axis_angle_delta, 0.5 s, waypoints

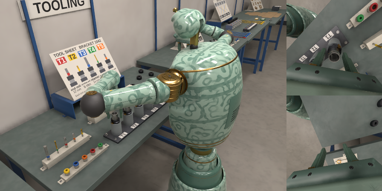R 371 -459 1068, 1 1 -100, 100 -4 1, 54. L 373 274 939, 0 -1 -100, 79 61 -1, 54. Base. Camera -358 976 1602, 53 -69 -48, -80 -59 -4

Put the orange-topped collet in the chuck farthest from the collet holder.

right position: 0.0 0.0 0.0
left position: -0.2 3.9 3.9; rotation: 0.03 0.01 1.00 9.5; gripper: 3.8
